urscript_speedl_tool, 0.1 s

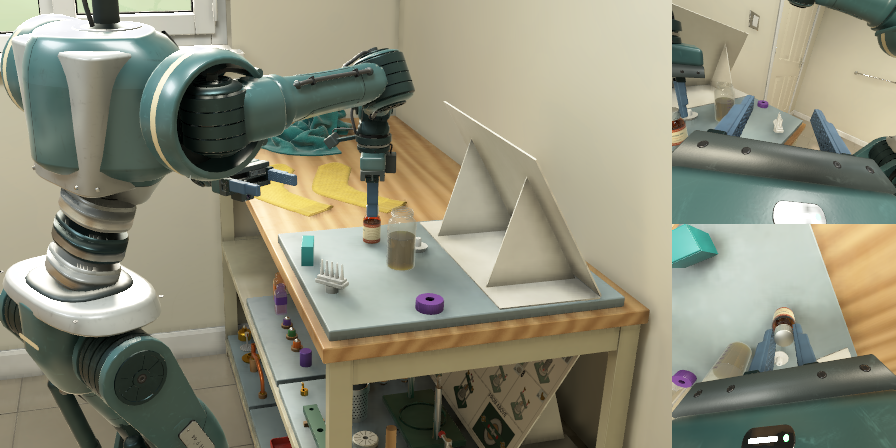R 78 597 1636, 1 100 -1, 7 1 100, 25. L -113 518 1541, 70 -7 -71, -71 -1 -70, 80. Base. Camera 692, 0 36 93, 100 -1 0

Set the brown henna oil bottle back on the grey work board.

speedl(in_tool([0.000, 0.000, 0.000, 0.00, 0.00, 0.00]), a=5) # right
rq_move(215) # right
speedl(in_tool([0.000, 0.000, 0.000, 0.00, 0.00, 0.00]), a=5) # left
rq_move(70) # left
set_base([0.000, 0.000, 0.00])
